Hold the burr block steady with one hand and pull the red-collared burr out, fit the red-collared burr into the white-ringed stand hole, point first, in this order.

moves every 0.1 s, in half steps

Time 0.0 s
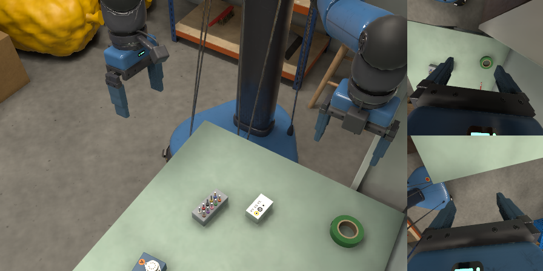C550 R465641393503599486444490418094e471598480 L563640363500600500585500447094e565607439

L500500500500500500460
R505500494498498496500 L490498499498506504460
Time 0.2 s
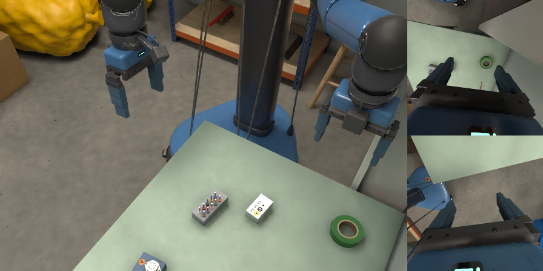C550 R466641393504599486444490418094e471598480 L563640363500600500584500446094e565607439

R512498487495496489500 L474496495493514509460
R525496475490494483500 L445496490486526517500
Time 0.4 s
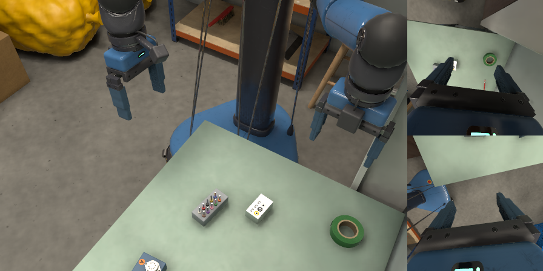C550 R468641391509598483445491417094e470597479 L559640362495600496580502440094e565607439

R539496460485494476500 L413492482481540524500
R546494449483494472500 L396486480481546528500
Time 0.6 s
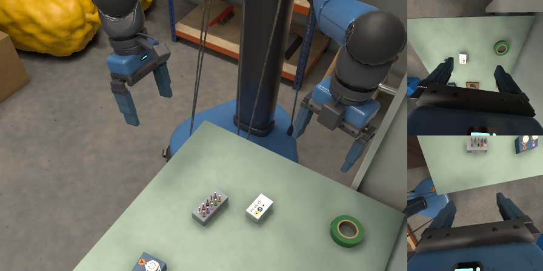C550 R472640386519596478446491416094e470596478 L548639360484598491568504427094e564607441

R548492447483496470500 L392484480483546528500
R548492447483498470500 L392484480483544528500
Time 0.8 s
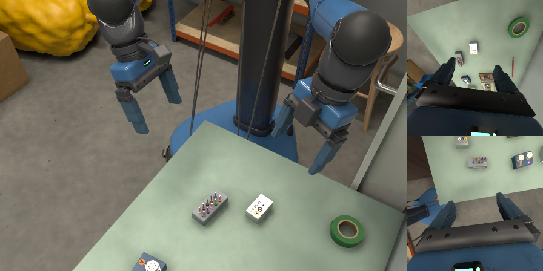C550 R478639380530591472446492416094e469595476 L536637358472595488554505416079e562607440

R548492447483500470500 L391482482482542530460
R548490447484504468500 L391482484484540530460
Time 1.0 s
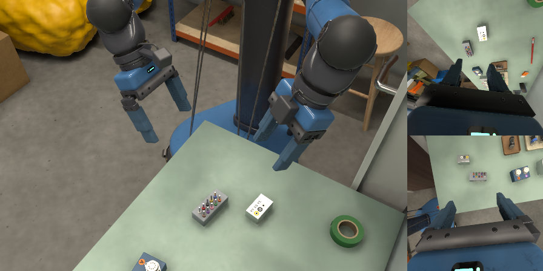C550 R483639374540585467445493417094e469593474 L524636356460591488540505408050e561606439

R546488447484506468500 L391480484486538531460
R542490450483508470500 L399478484486534531465
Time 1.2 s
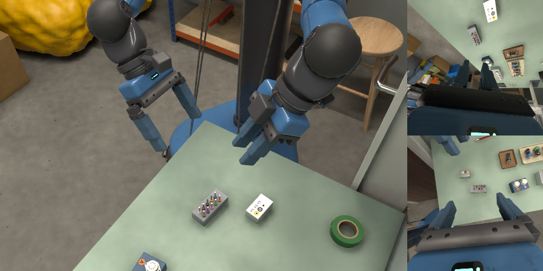C550 R488637368549578461442495418094e468591471 L512634354449585490526504403021e559605436

R537490456483510470500 L413480488486530531500
R530490465487512474500 L429482490491524529500
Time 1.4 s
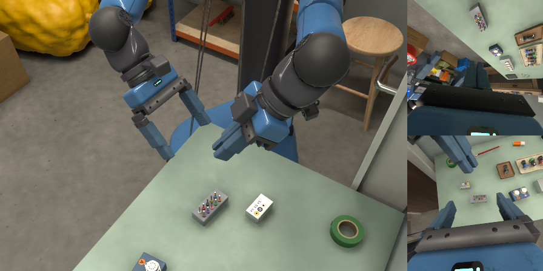C550 R492637364555570454439497421094e468589470 L503632353438578493515502401006e557604434

R523492472490510479500 L445486492493516523500
R518494480494508485500 L462490496494510515500
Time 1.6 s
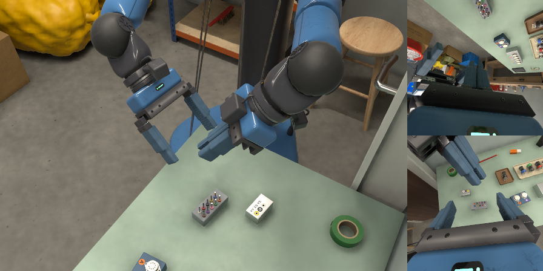C550 R494636361558564450436499423094e468589469 L498631352432573495509501400006e556603432

R511496489495506491500 L476492497497506510500
R507498495497504494500 L486494498497504506500
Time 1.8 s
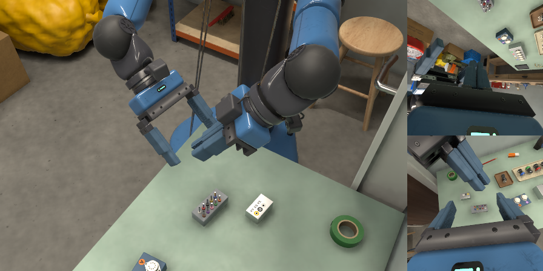C550 R495636360559562448434500425094e469588469 L495630352430571495507500400006e556602431

hold
R500498500500500500500
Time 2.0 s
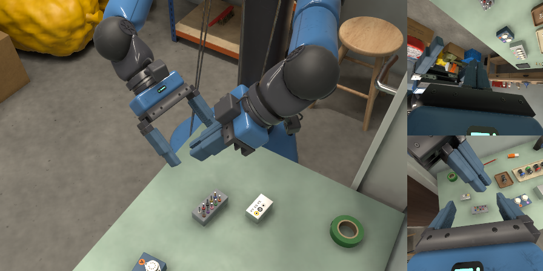C550 R495636359559561448434500425094e469588469 L495630352430571495507500400006e555602431

hold
hold
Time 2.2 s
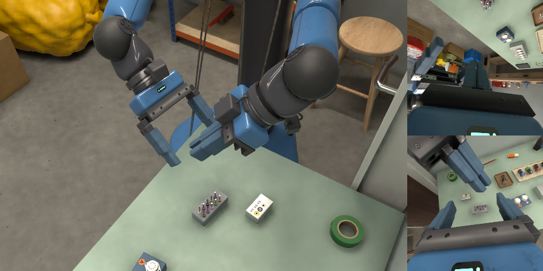C550 R495635359559562448434500425094e469588469 L495630352430571495507500400006e556602431

R500504502 L502502500
R500514502e500514500 L500512500e500514500
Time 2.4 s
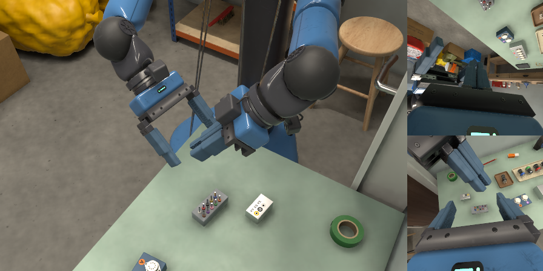C550 R495636359559562448434500425094e469588469 L495630352430571495507500400006e556602431

R500526500e500530500 L500526500e500528498
R500536500e500540500 L500538500e500538500
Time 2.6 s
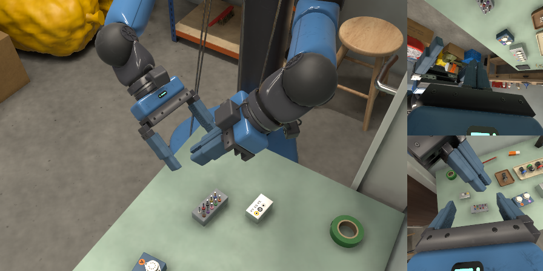C550 R495640360559562448434500425094e469592469 L495634352430571495507500400006e556605431

R500546500e500538498 L500546500e500540500
R500550500e500536498 L500550500e502540502
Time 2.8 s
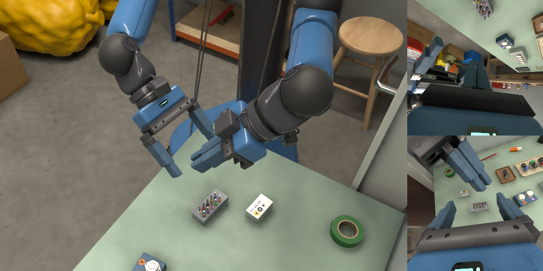C550 R495646360559562448434500425094e469596469 L495640352430571495507500400006e556610431

R500542500e500536498 L500544500e500540500
R500538500e500538500 L500538502e500540500
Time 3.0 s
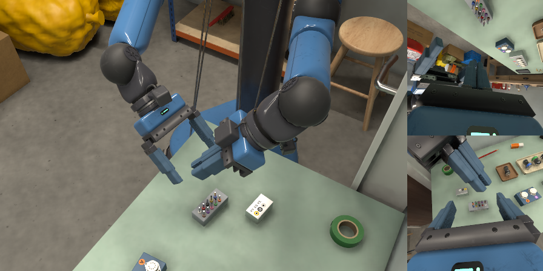C550 R495650359559562448434500425094e469600469 L495645352430571495507500400006e556614431

R500538502e500540500 L500536502e500540500
R500538502e500540500 L500538500e500540500
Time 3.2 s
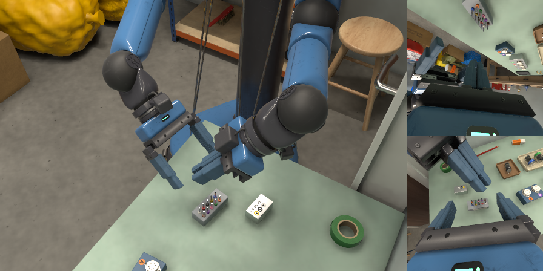C550 R495655360559562448434500425094e469604469 L495649352430571495507500400006e556619431

R500538500e500540500 L500538500e500540498
R500538500e500540500 L500538500e500540500
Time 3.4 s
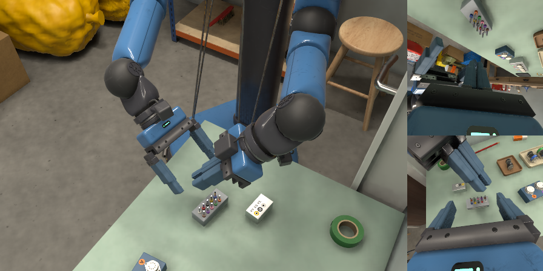C550 R495659359559562448434500425094e469609469 L495653352430571495507500400006e556623431

R500536500e500540500 L500536500e500540500
R500538500e500540500 L502538500e500540500
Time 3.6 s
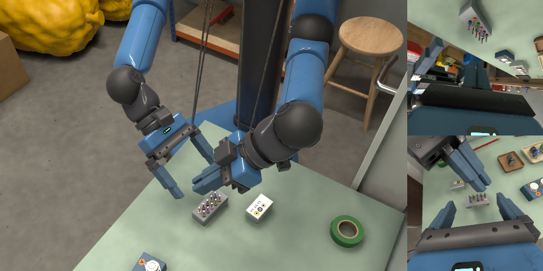C550 R495664359559562448434500425094e469614469 L495658352430571495507500400006e556628431

R500540500e500540500 L502538500e500540500
R500538500e500540500 L500538502e500540500
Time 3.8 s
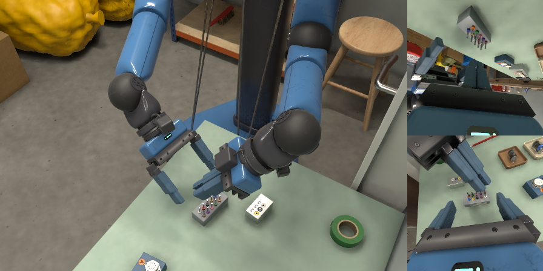C550 R495668359559562448434500425094e469618468 L495662352430571495507500400006e556632431

R500532500e500542502 L500532502e500540498
R500522502e500538502 L500522500e500534498
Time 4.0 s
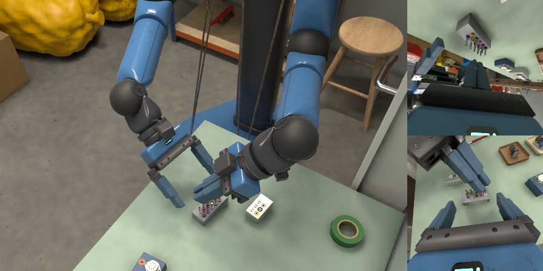C550 R495672359559562448434500425094e469623469 L495666352430571495507500400006e556637431

hold
hold
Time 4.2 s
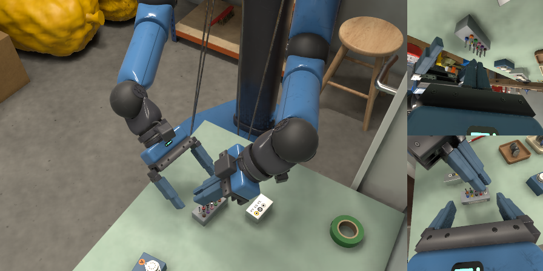C550 R495672359559562448434500425094e469625469 L495666351430571495507500400006e556639431

hold
hold
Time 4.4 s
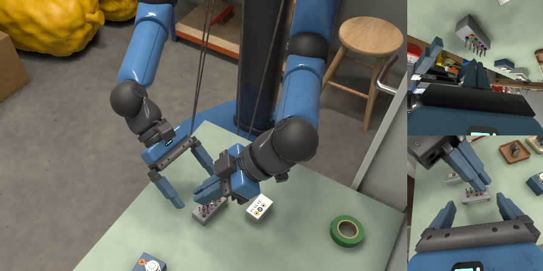C550 R495672360559562448434500425094e469625469 L495666352430571495507500400006e556639431

hold
R509508493 L500506502
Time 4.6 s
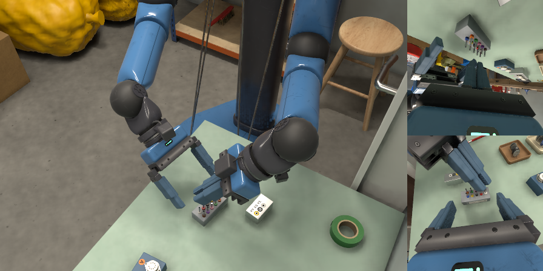C550 R495672359559562448434500425094e469625469 L495666352430571495507500400006e556639431

R518518486500500500495 L500512502
R522520482 L500512502
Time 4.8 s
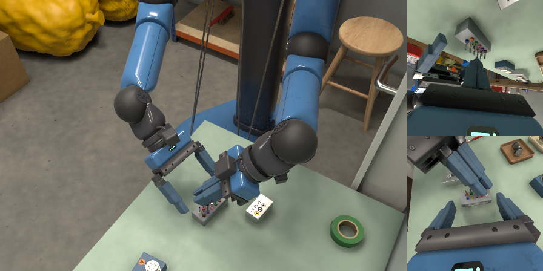C550 R498675357559562448434500425094e469623467 L495668352430571495507500400006e556639431

R522520480500500500491 L500508502
R520518484 L500504502
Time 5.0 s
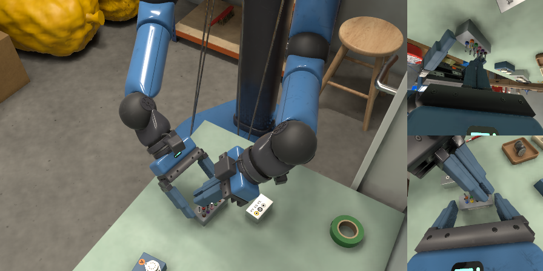C550 R500677355559562448434500425085e470619463 L495668352430571495507500400006e556639432

R515514490500500500497 L500502500
R509510493
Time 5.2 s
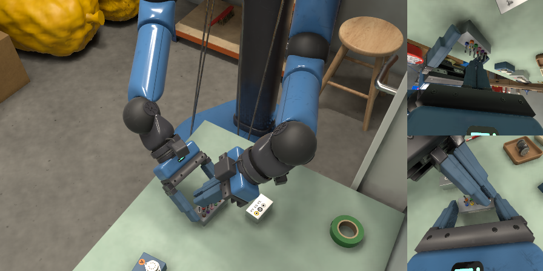C550 R502678354560561448434501425082e471616461 L495669352430571495507500400006e556639432

R504504496
hold
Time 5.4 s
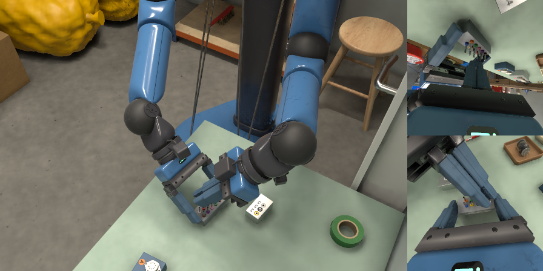C550 R502679354559561448434500425082e471615459 L495669352430571495507500400006e556639431

hold
R500500500500500500484
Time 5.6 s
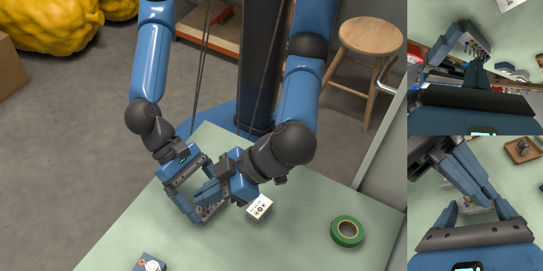C550 R502679354559562448434500425078e471615459 L495669352430571495507500400006e556639431

hold
hold
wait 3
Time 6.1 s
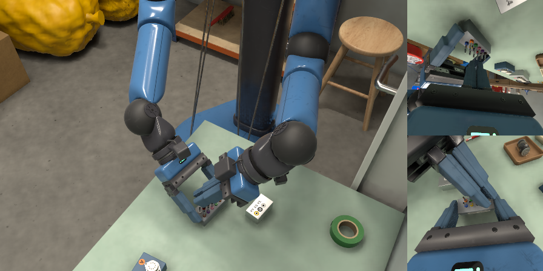C550 R502679354559562448434500425077e471614459 L495669352430571495507500400006e556639431

L500502500502500502500
L500506498
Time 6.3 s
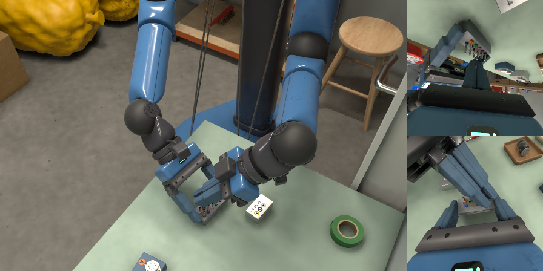C550 R502679354559561448434500425077e471614459 L495669352429570496507500400006e556639431

L502508498500500500500
L500508500
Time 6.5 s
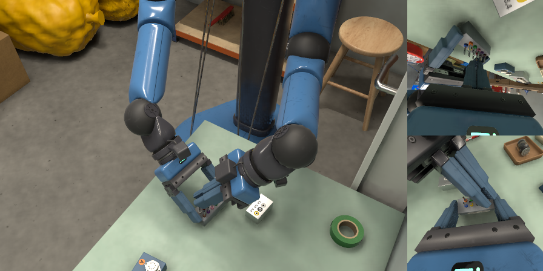C550 R502679354559562448434500425077e471614459 L495670352429570496507501400006e556639431

L500508502
L500506500
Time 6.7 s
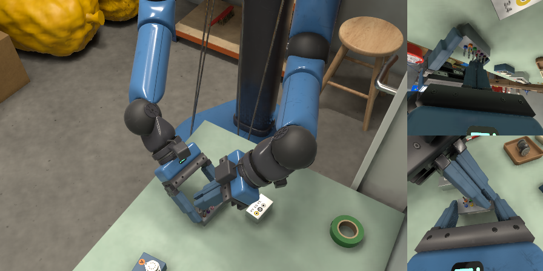C550 R502679354559561448434500425077e471614459 L495671352429570496507501400006e556639431

hold
hold
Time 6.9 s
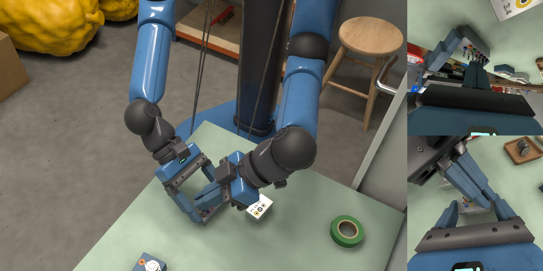C550 R502679354559562448434500425077e471614459 L495671352429570496507500400006e556639431

L500500502500500500494
hold
hold
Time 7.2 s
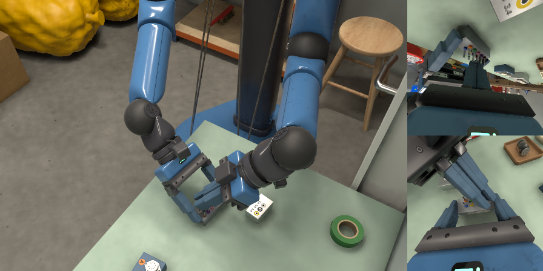C550 R502679354559561448434500425077e471614459 L495671352429570495507500400004e556639432

hold
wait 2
L500496500
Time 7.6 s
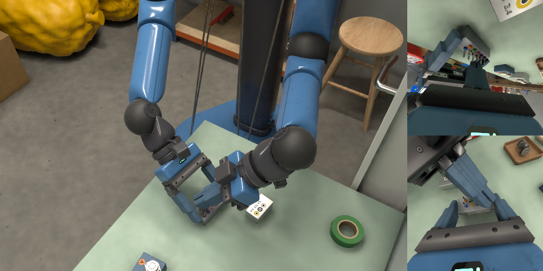C550 R502679354559561448434500425077e471614459 L495671352429570495507500400002e556639432

L500492500
L500486500
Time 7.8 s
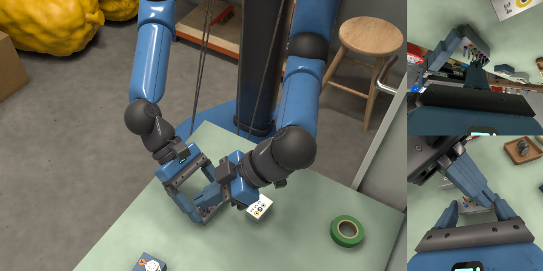C550 R502679354559561448434500425077e471614459 L495671352429571496507500400002e556639431

L500482502
L500478502
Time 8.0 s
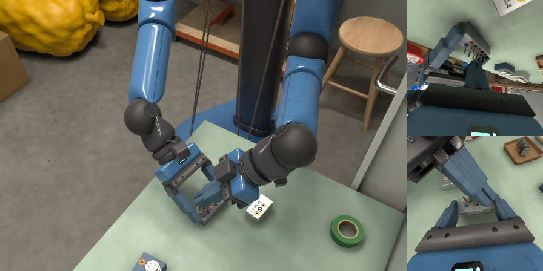C550 R502679354559561448434500425077e471614459 L495669352429571495507500400002e556639431

L500478500
L500478500
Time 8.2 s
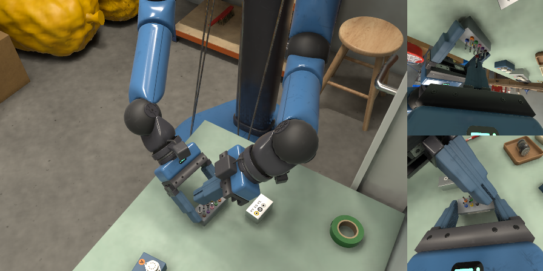C550 R502679354559562448434500425077e471614459 L495666352429570496507500400002e556639431

L502476500
L502476500
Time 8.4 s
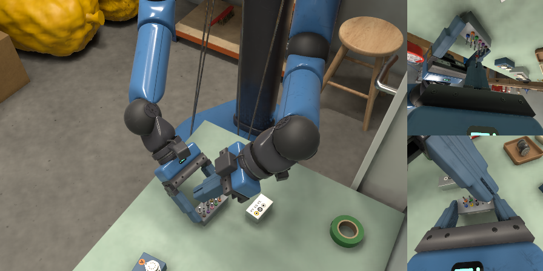C550 R502679354559562448434500425077e471614459 L495664352429570495507500400002e556638431

L500478500
L500482500
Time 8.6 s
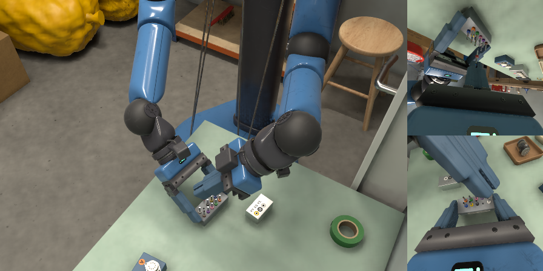C550 R502679354559562448434500425077e471614459 L495661352429570495507500400002e555638430

L500486500
L500492500
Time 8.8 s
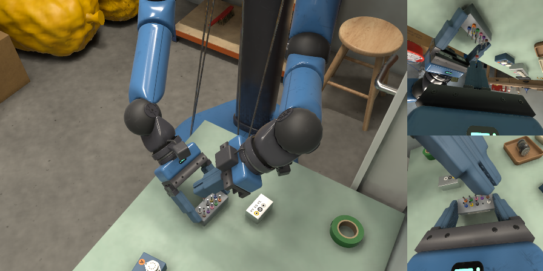C550 R502679354559562448434500425077e471614459 L495660352429570496507500400002e555638430

hold
hold
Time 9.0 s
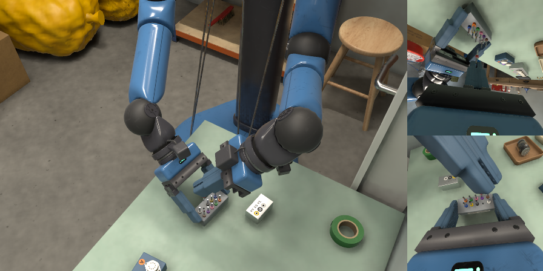C550 R502679354559562448434500425077e471614459 L495659352429570496507501400002e555638430

R500500500500500500517 L504498500500496500500
L512496499500488500500
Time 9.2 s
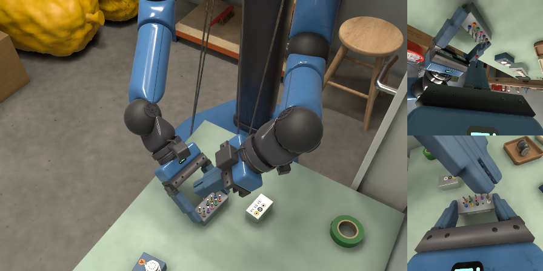C550 R502679354559562448434500425077e471614459 L496659352429570495508501400002e556638430

L524494501500478500500
L534492500500470502500
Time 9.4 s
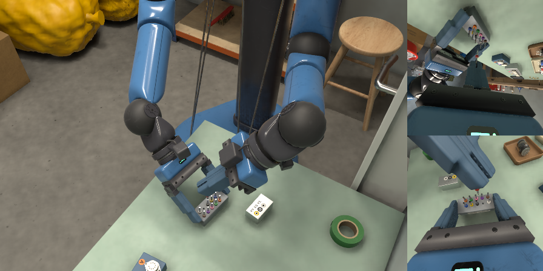C550 R502679354559562448434500425085e471614459 L498659352430571489516501401002e557640433

L538494500500468502500
L540496501500466500500
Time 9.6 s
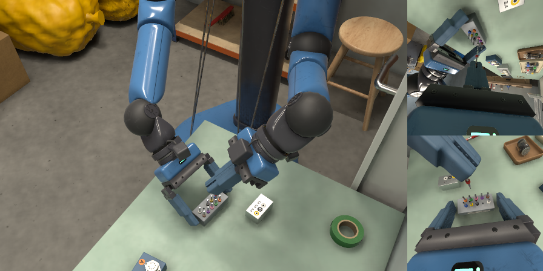C550 R502679354559562448434500425094e471614459 L503658352431570480528501404002e559642437

L538498500500466500500
L538500500500466500500
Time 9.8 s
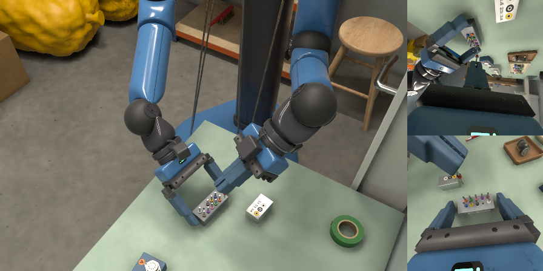C550 R502679354559562448434500425094e471614459 L507658352435570471541501409002e560644442

R496496504 L538500500500466500500
R491492507 L540502501500466500500
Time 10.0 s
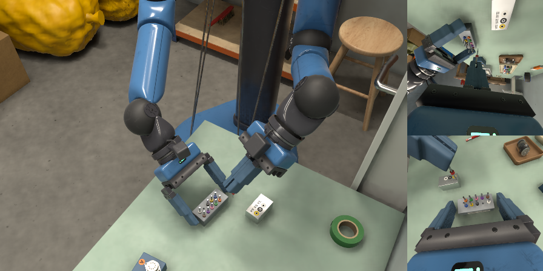C550 R502678354559562448434500425094e471615460 L511658352439570463553501415002e561646447

R484484514 L540506501500466500500
R477474522 L538508500500466500500
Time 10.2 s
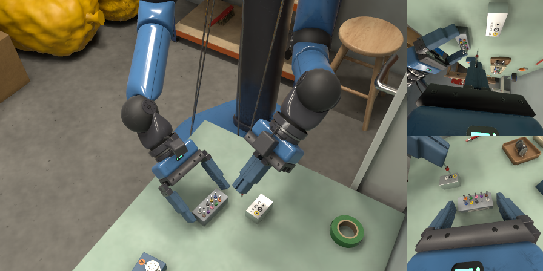C550 R500677355559562448434500425094e470619463 L516659351444570455563501423002e562647451

R471468529 L538510502500466500500
R466466530 L536512502500468500500
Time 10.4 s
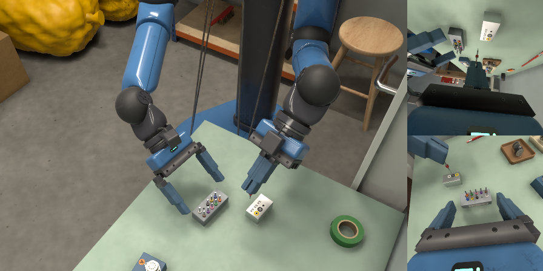C550 R497673359559562448434500425094e469624468 L520660352451570448573501432002e563648455

R464466530 L532514500500470500500
R466466530 L526518499500472498500
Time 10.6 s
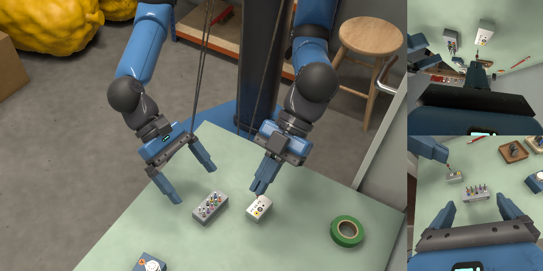C550 R493669362559562448434500425094e468627472 L524661352457570443581501441002e563649458

R471470525 L520518500500476498500
R478478520 L514516502500480500500
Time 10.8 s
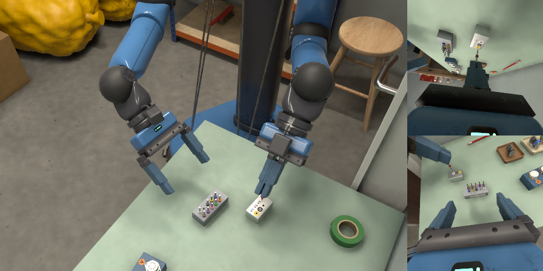C550 R489666365559562448434500425094e467630475 L526663352463570439586501449002e564649461

R485484512 L506512501500488500500
R493490507 L502508500500494500500
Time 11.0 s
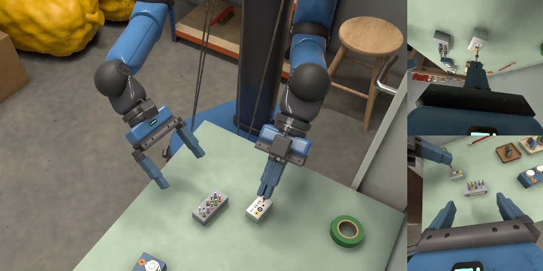C550 R487664367559562448434500425094e466631476 L527665352466570437588501453002e564649462

R498496504 L502504500500496500500
hold
